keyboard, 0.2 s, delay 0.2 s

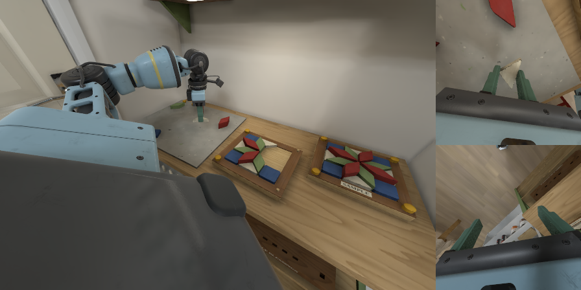R 293 142 -111, 0 100 0, -37 0 93, 110. L -73 305 571, 1 100 1, 8 1 -100, 32. Base. Head 68 39. Camera 1203, 0 63 78, 100 0 0

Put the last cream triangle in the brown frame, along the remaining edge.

L> d37 f1 s31 q6 x9
